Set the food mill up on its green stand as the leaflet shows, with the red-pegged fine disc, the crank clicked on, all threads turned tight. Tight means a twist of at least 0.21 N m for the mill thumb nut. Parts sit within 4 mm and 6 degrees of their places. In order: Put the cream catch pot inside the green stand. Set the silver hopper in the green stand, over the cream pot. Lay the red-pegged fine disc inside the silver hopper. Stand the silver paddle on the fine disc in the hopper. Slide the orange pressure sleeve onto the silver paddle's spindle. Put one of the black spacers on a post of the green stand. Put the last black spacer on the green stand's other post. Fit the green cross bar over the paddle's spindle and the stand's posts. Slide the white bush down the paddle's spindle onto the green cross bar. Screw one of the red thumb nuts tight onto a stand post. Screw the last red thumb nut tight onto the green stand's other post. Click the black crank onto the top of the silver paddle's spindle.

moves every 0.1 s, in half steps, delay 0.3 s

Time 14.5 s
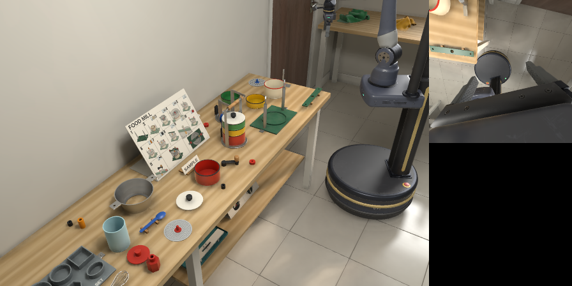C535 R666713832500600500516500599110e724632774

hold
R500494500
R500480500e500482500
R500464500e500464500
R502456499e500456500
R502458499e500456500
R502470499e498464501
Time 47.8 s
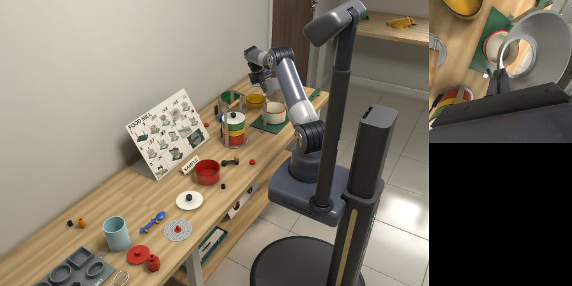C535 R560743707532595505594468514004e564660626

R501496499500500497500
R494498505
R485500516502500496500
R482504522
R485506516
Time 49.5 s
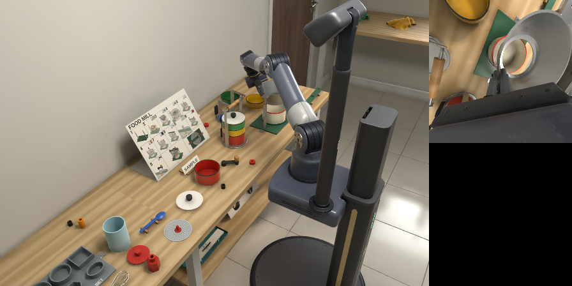C535 R556750711533594506593466513004e561669630

hold
R500494497
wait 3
R500514497
R500532497
R500540497
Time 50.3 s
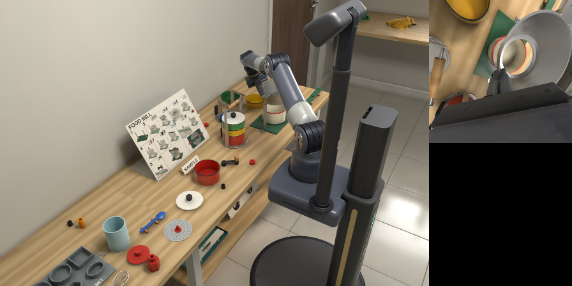C535 R556750711533594506593466513004e561669630

R499536499
R500524497
R501514499
R501504499
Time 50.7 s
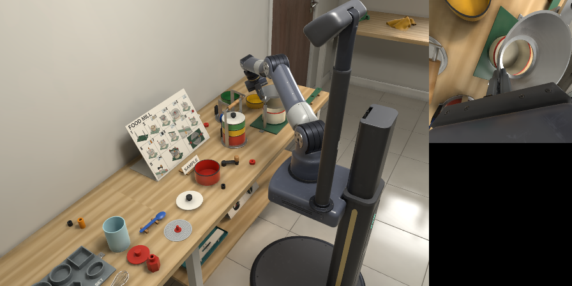C535 R556757711533594505593466514004e561671631

hold
hold
R500498497500500500522
hold
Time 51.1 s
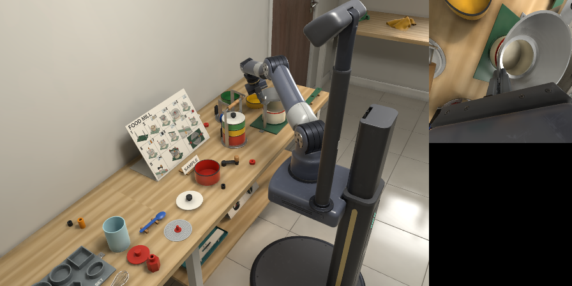C535 R556760711534594506593466513004e561673632

hold
hold
R499494499
R490466495
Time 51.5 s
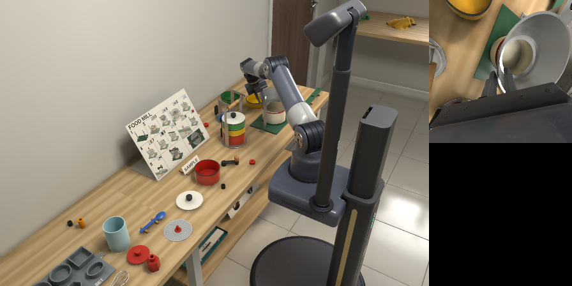C535 R556760711533594506593466514022e561673632

R482434495
R482406495500498503500
R489394494500498503510
R489384483500496503500
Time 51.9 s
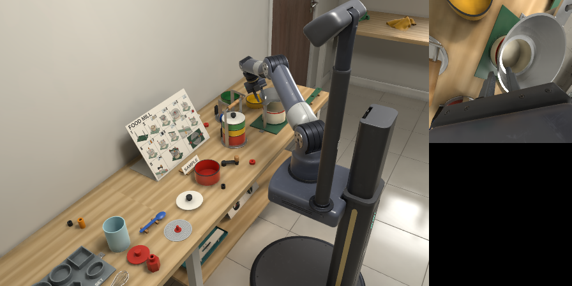C535 R554755711534594506593466514026e560672632

R483390464498494504500
R467424432498494504500
R450460402498494504500
R441486386498492504500
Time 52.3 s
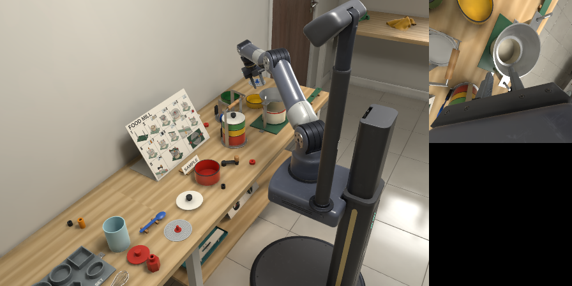C535 R551732708531595507593468516036e560663626

R442496384498492504500
R445500387497494506500
R442500384497494506500
R442500387498494504500
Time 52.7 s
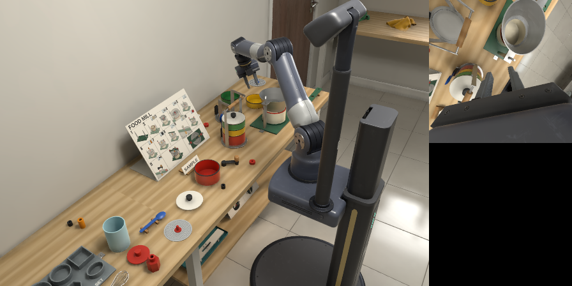C535 R541725690528596507593471521036e559646611

R442500387497494506500
R442500390497494506500
R442500387497494506500
R444500389497492506500
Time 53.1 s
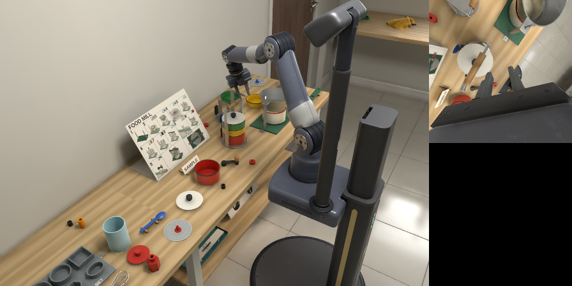C535 R528725666525597508593474526036e558635596

R442498390497492506500
R442498390497494506500
R442500390497494506500
R442500387497494506500
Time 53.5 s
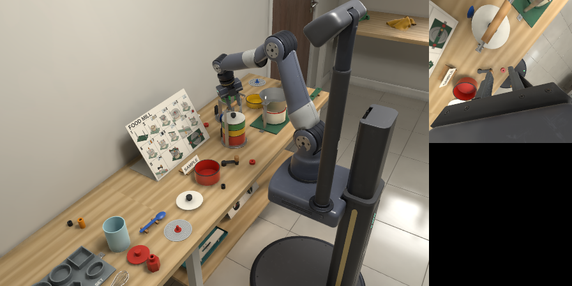C535 R513725638520598508592479532036e557629583

R442500390497494506500
R441500389497492506500
R441500389497492506500
R441500392497494506500
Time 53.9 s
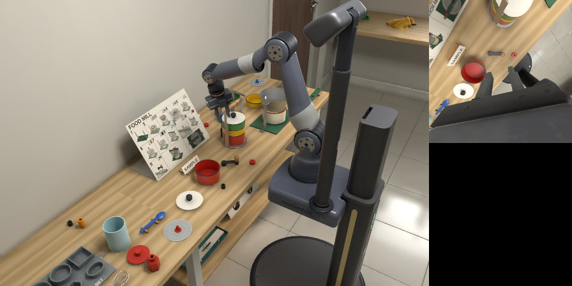C535 R502725616517598507591482536036e556626572

R439500387497494506500
R442498390497492506500
R442498390497492506500
R439498390495494507500
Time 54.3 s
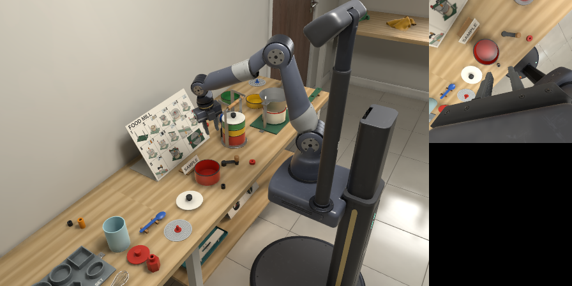C535 R488725591513599507590485541036e552626564

R441500392496494504500
R442500390496492504500
R441500389497492506500
R441500389497494506500
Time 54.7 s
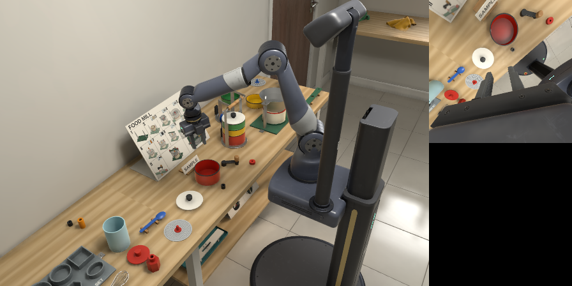C535 R475725566509599506588490546036e546628556

R442504390496494504500
R443518394494492505500
R446540400495492507500
R458570422497494506500
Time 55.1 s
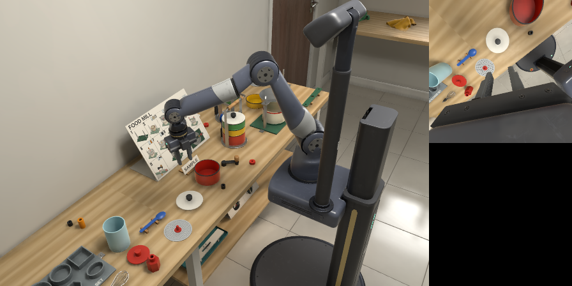C535 R460725539506600504585493552036e537634548

R470596444497494503500
R483614470497496503500
R492622488
R500626497498498504500
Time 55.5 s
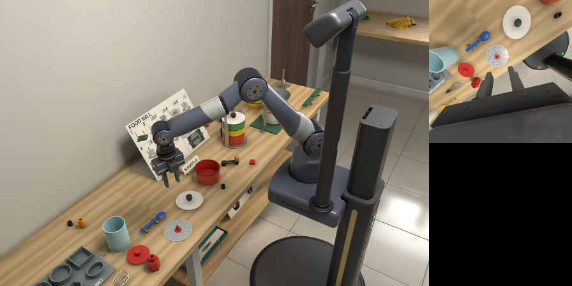C535 R450737518502600502583497556036e526643538

R501618501
R503598503499498501500
R501574501
R501536501
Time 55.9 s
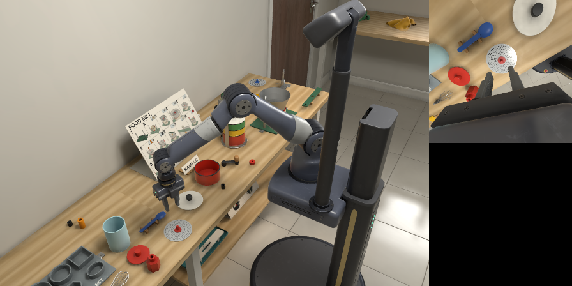C535 R448764515501600501581499558036e516655534

R501510501
hold
hold
hold
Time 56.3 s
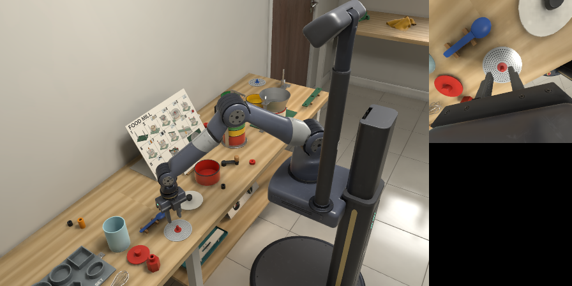C535 R448778515501600500581499558036e511664532

hold
R503498503
hold
R503498503
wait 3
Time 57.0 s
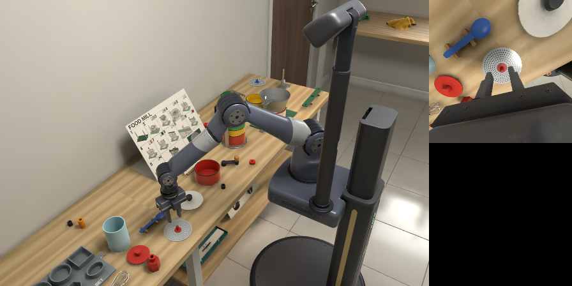C535 R448778516500600500581499558036e511664533

R510514490
R516530482499500501500
R512542486
R506546497
R503542500
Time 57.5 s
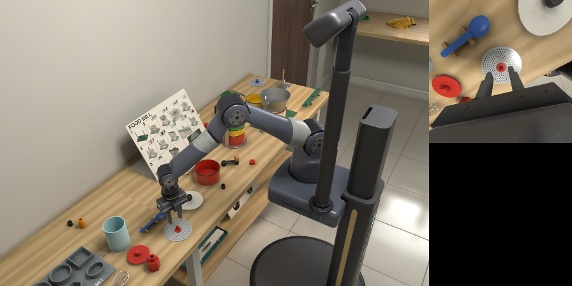C535 R449780514500600500581500559036e511664532

R500528500
R501516501
hold
hold
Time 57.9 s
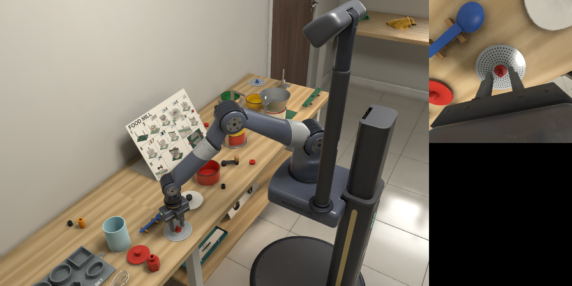C535 R450790513500600500581500558036e508669530

hold
R503498500500500500464
hold
hold
hold
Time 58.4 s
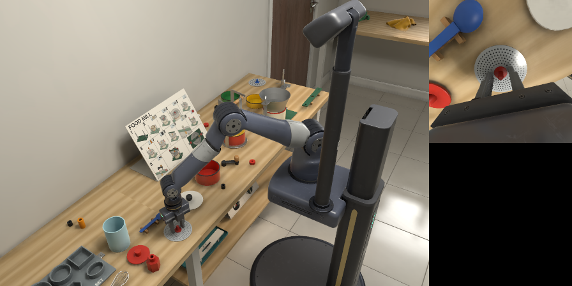C535 R450791513500600500581500558036e508671530

hold
hold
R501496501
R501490501
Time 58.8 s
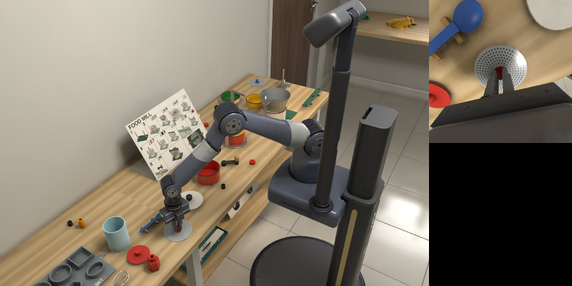C535 R450791513500600500581500558011e508671530

R503474500
R503450500
R503424500
R501402501
R501404501
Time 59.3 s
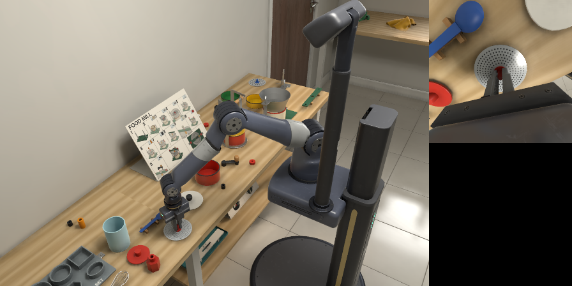C535 R450789513500600500581500558011e508669530

R503420500
R503448500
R501478501
hold
